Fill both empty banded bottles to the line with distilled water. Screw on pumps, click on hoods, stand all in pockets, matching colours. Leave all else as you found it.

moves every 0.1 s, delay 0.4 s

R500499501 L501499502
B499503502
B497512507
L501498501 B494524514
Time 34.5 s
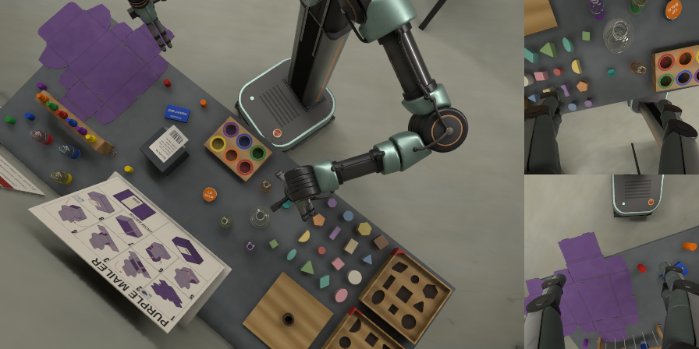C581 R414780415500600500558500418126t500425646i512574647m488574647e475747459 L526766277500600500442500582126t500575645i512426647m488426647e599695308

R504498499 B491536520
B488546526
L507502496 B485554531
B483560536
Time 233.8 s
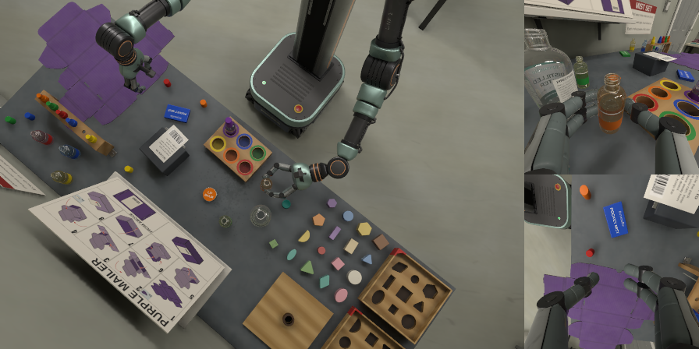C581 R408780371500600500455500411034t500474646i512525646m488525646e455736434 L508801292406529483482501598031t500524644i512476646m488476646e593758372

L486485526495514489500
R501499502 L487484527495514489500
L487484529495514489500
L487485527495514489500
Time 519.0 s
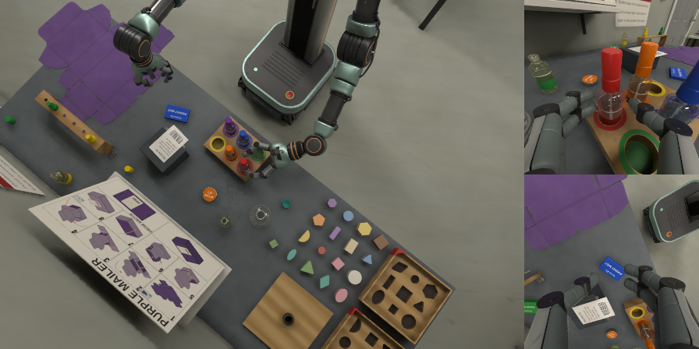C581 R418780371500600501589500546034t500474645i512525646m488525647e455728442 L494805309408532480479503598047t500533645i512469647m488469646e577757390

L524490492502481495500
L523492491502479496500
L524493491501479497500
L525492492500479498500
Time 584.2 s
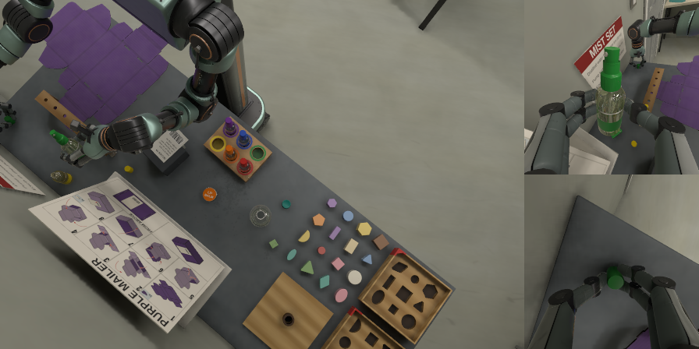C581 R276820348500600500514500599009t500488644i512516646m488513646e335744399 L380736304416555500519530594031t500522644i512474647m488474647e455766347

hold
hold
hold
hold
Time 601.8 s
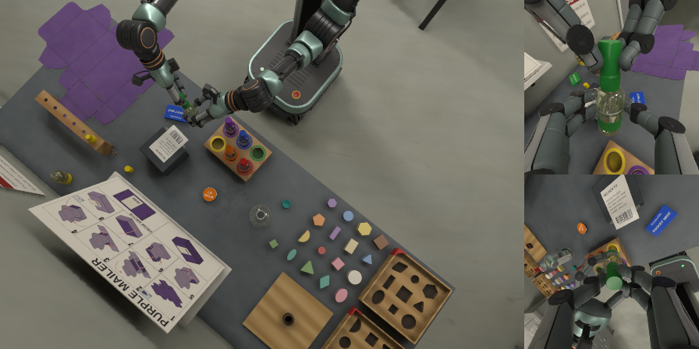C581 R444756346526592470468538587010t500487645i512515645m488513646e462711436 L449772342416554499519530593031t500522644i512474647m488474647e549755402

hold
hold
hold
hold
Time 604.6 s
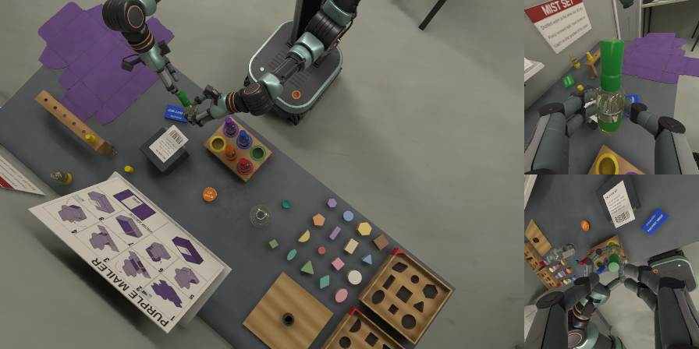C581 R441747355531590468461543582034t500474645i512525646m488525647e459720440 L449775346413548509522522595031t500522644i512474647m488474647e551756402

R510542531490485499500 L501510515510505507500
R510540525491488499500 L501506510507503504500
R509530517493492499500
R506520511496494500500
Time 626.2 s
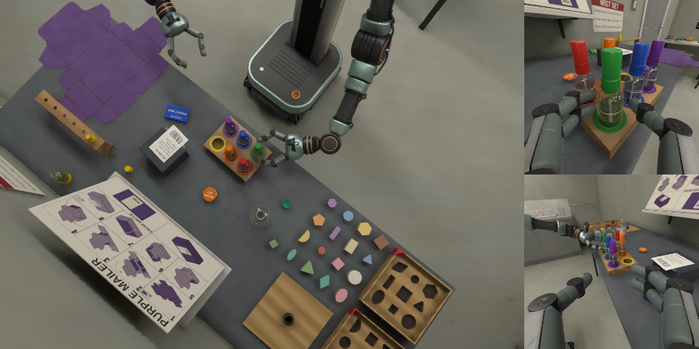C581 R446781391551528418415501447054t500464645i512535646m488535647e467767500 L504806321404527496497502600047t500533645i512468646m488468647e587758391

L524459509497506484500t500487497i500509498m500510498
L522460511496505482500t500495499i500503499m500504499
L520461512496505482500t500488497i500510498m500510498
L521461513495504482500t500506501i500497501m500497501
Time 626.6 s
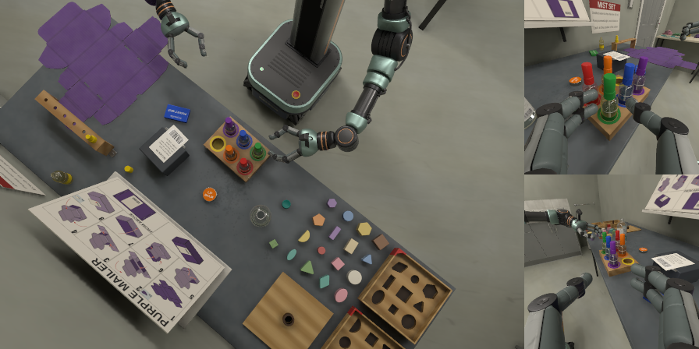C581 R446781391551528418415500447054t500464645i512535646m488535647e467767500 L514793322406534499500503600038t500528645i512473646m488473647e600757393

L521461514495504481500
L522461515495503481500t500508502
L521461515495502482500
L521462516494502482500
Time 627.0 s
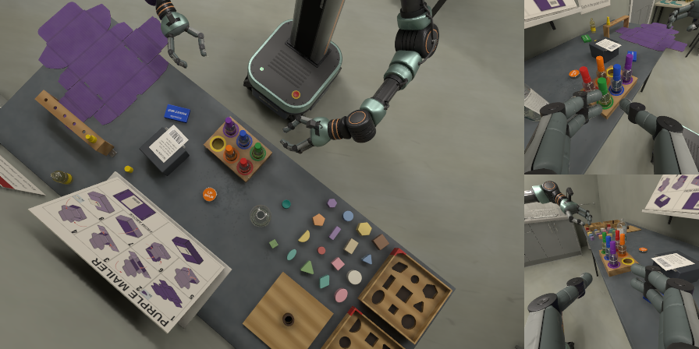C581 R446781391551528418415500447054t500464645i512535646m488535647e467767500 L525776327420560503509508599021t500518643i512480645m488481645e618747389

L522461517494502481500m500499500
L523461519494501481500
L524462520493501482500
L526461521492501482500
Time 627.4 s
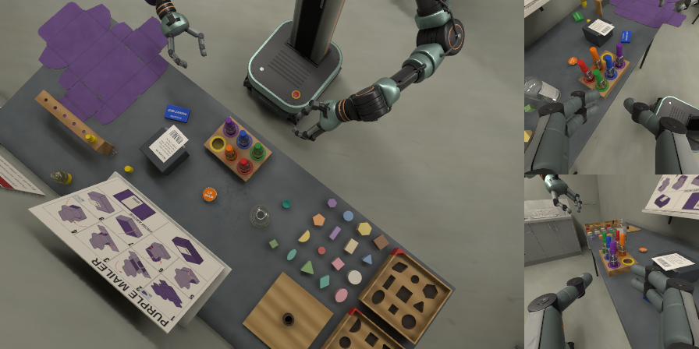C581 R446781391551528418415500447054t500464645i512535646m488535647e467767500 L534761332439579500515512598034t500526645i512475646m488476646e628734383

L527461521492500482500
L528463521492499483500
L526467520493500486500
L520476515494500489500
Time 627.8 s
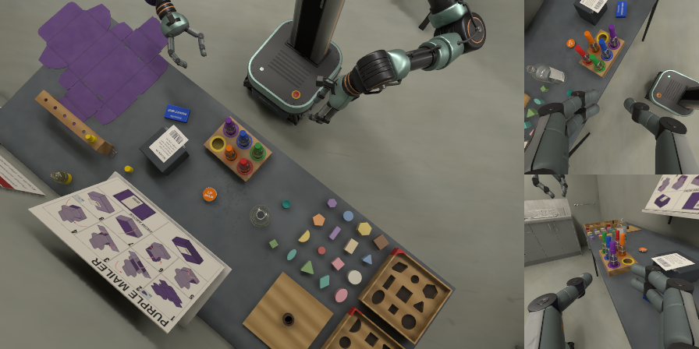C581 R446781391551528418415500447054t500464645i512535646m488535647e467767500 L544746340461592492520517596034t500526645i512475646m488475646e633720378

L514484510496500493500
R500499501 L506493505
hold
L501500502
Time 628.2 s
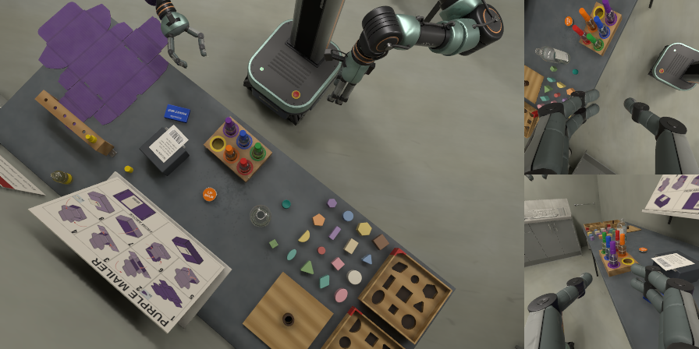C581 R446781391551528418415500447054t500464645i512535646m488535647e467767500 L554732347482596481523523595034t500526645i512475646m488475646e635710375

hold
hold
hold
hold
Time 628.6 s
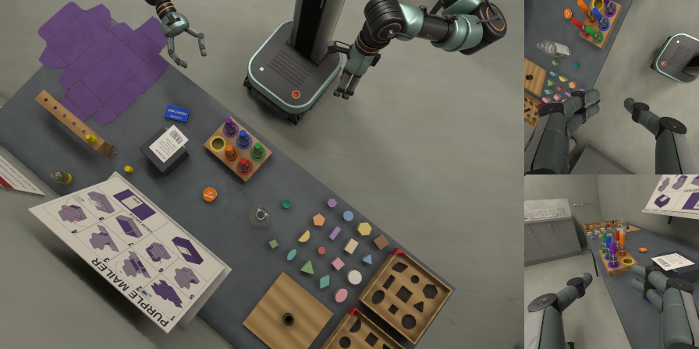C581 R446781391551528418415500447054t500464645i512535646m488535647e467767500 L556731347484597480524523594034t500526645i512475646m488475646e635708375

hold
B504499500
B511497500
B520494500
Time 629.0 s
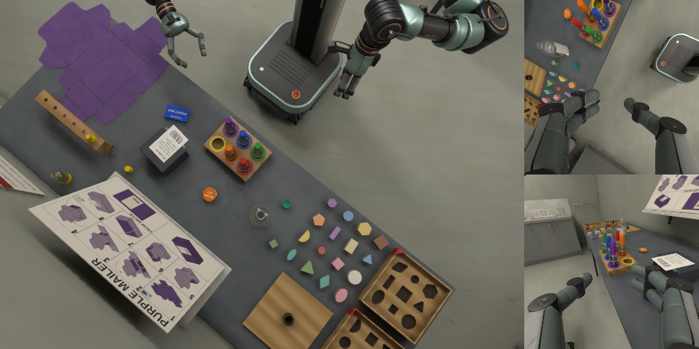C581 R446781391551528418415500447054t500464645i512535646m488535647e467767500 L556731348484597480524523594034t500526645i512475646m488475646e635708375

L497500500500500499500 B528492500
B534490500
B541488500
B547486501
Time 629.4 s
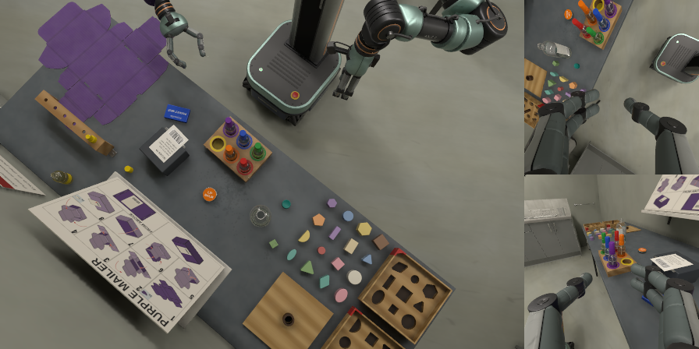C581 R444780389550528418415500447054t500464645i512535646m488535647e464767498 L554731346483597480524523594034t500526645i512475646m488475646e632708373

B554485501
B558483500
L499499500 B562482500
B564481500
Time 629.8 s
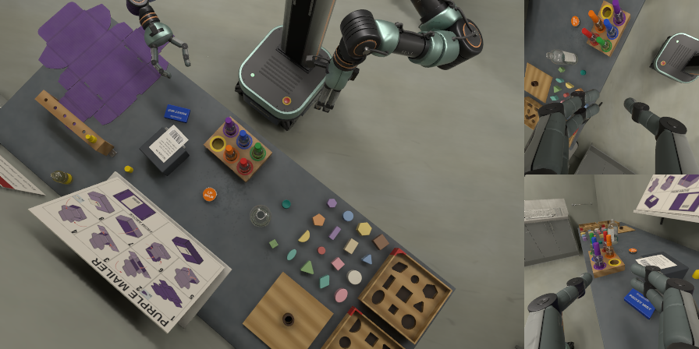C581 R430781379551528418415500447054t500464645i512535646m488535647e450767488 L539731336484597480524523594034t500526645i512475646m488475646e617711363

B568481500
B569480500
B570480501
B570480501
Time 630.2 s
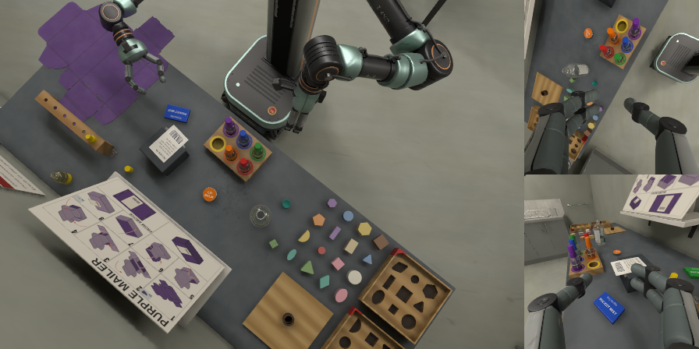C581 R408781363551528418415500447054t500464645i512535646m488535647e429767472 L518731320484597480524523594034t500526645i512475646m488475646e596711348

B568481500
B566481500
B565481500
B560482500
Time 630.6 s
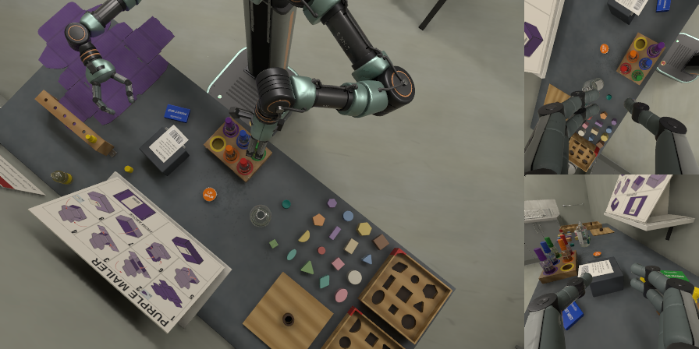C581 R384781345551528418415500447054t500464645i512535646m488535647e405767455 L494731302484597480524523594034t500526645i512475646m488475646e572710330

B556484500
B551485501
B544488501
B539489500
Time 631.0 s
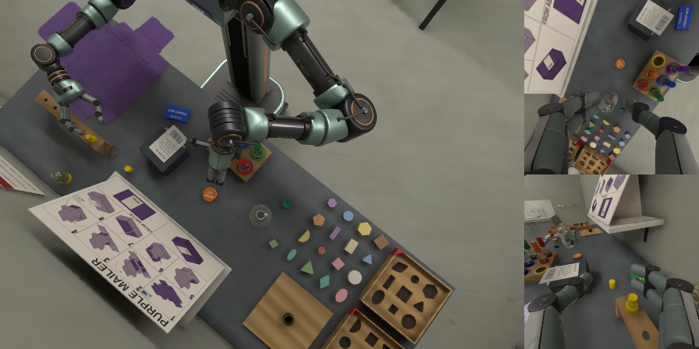C581 R362781329551528419415501447054t500464645i512535646m488535647e383767439 L471731286485597480524523594034t500526645i512475646m488475646e550710314

B532491500
B524493500
B516495500
B509497500
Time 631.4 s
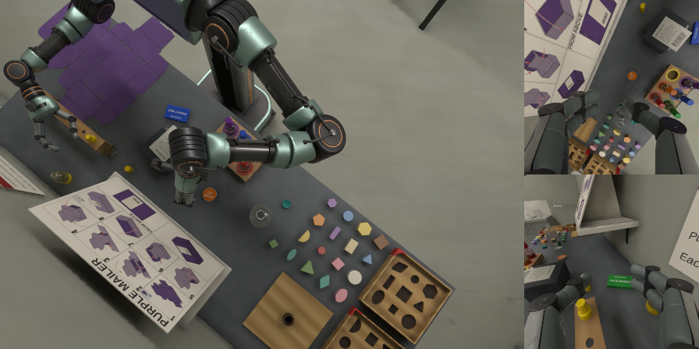C581 R346781317551528419415501447054t500464645i512535646m488535647e367767427 L455731274485597480524523594034t500526645i512475646m488475646e534710303

hold
hold
hold
hold
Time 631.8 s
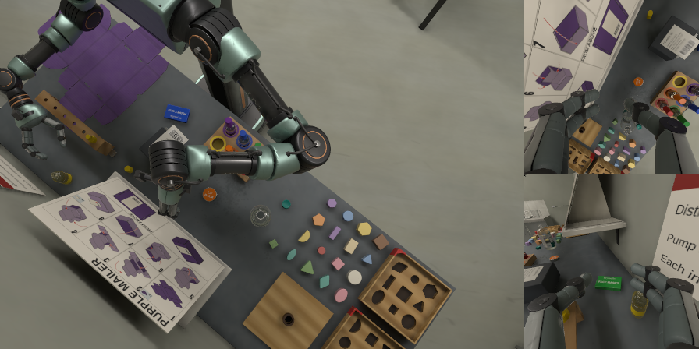C581 R339781313551528419415501447054t500464645i512535646m488535647e360767423 L449731270485597480524523594034t500526645i512475646m488475646e528710298

hold
hold
hold
hold
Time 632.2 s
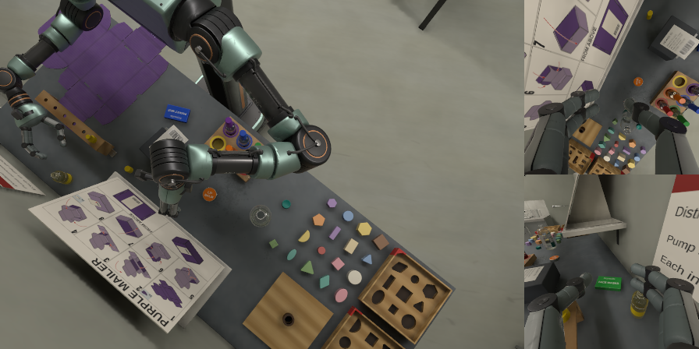C581 R340781313551528419415500447054t500464645i512535646m488535647e360767422 L450731270484597480524523594034t500526645i512475646m488475646e528710298

hold
hold
hold
hold
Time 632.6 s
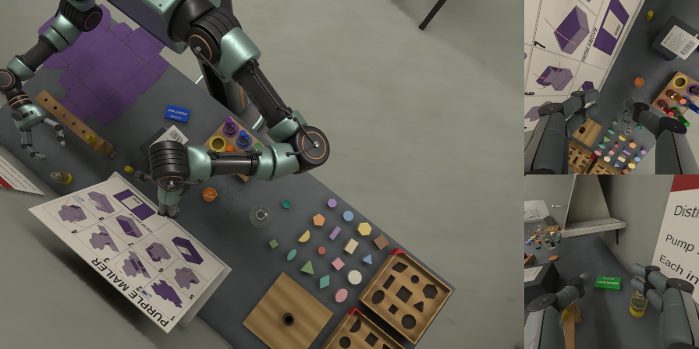C581 R340781313551528419415501447054t500464645i512535646m488535647e360767422 L449731270484597480524523594034t500526645i512475646m488475646e527711298

hold
R496503500
R491509499
R483518498
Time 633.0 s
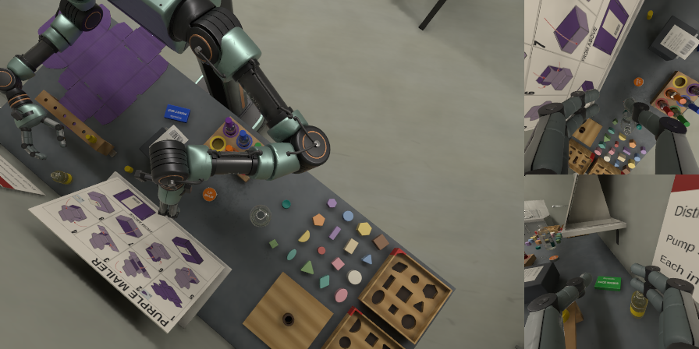C581 R340781313551528419415500447054t500464645i512535646m488535647e360767422 L450731270484597480524523594034t500526645i512475646m488475646e527710298

R476526496
R473532495
R474532494
R481525496
